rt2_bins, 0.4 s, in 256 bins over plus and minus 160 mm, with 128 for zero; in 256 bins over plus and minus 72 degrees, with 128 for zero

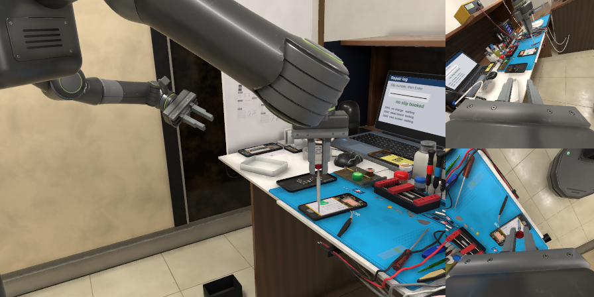R 363 -524 127, 0 0 -100, -24 97 0, 15. L 563 -173 169, -18 -91 -37, -77 37 -53, 30. Camera -392 -607 428, 88 35 -31, 35 -93 -7

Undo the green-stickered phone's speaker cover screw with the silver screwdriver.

0 130 128 128 128 128 44 255 128 128 128 128 128 128 186
